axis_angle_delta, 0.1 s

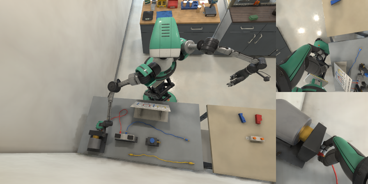R 7 -806 55, -2 -14 -99, -71 -69 11, 10, tips 14 32 124, 24 57 125, 5 58 125, -10 43 56, -22 42 51. L 506 230 408, -30 -82 -49, -8 -49 87, 29, tips 15 -25 125, 24 -69 126, 7 -69 126, -10 -40 66, -21 -39 59. Base. Camera 500 -535 1355, -39 18 -90, 62 77 -11

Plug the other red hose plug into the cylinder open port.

right position: 0.2 -0.1 0.1; rotation: -0.30 -0.37 0.88 0.2; gripper: 0.0; thumb: 0.2 2.4 -1.0; index: -0.3 -1.3 -0.6; middle: 0.0 -1.1 -0.5; ring: 0.0 0.0 0.0; little: 0.1 -0.1 0.1
left position: 0.0 0.0 0.0; gripper: 2.9; thumb: 0.0 0.0 0.0; index: 0.0 0.0 0.0; ring: 0.0 0.0 0.0; little: 0.0 0.0 0.0
base: 0.0 0.0 0.0
